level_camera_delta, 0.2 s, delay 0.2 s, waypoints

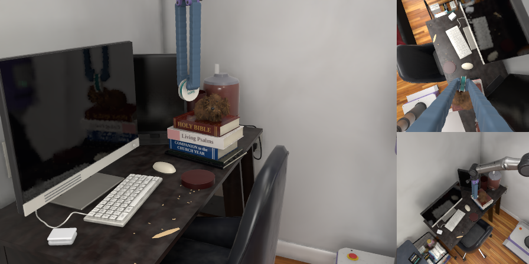R -37 232 1231, -1 100 -1, -64 0 77, 19. Camera 1270, 0 32 95, 100 1 0

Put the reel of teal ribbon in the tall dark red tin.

R524470605501500499493
